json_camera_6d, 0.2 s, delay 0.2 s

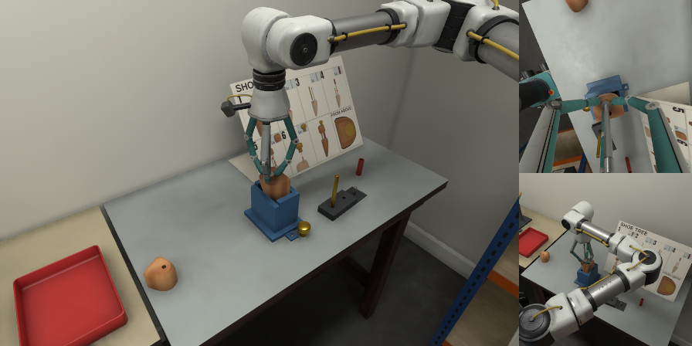R 21 0 716, 2 80 60, 18 -59 78, 24, tips 0 -18 198, 16 11 200, -16 9 200. Base. Camera 577, -1 -81 -59
{"arm": {"position": [0.021, 0.000, 0.716], "rotation": [-0.983, -0.095, 0.155, 0.181, -0.593, 0.784], "gripper": 0.024, "thumb": [0.000, -0.018, 0.198], "index": [0.016, 0.011, 0.200], "middle": [-0.016, 0.009, 0.200]}, "base": [0.000, 0.000, 0.000]}

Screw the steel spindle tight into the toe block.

{"arm": {"position": [0.021, -0.002, 0.714], "rotation": [-0.646, 0.464, -0.606, -0.763, -0.377, 0.525], "gripper": 0.027, "thumb": [0.000, -0.019, 0.199], "index": [0.017, 0.011, 0.200], "middle": [-0.017, 0.010, 0.200]}, "base": [0.000, 0.000, 0.000]}
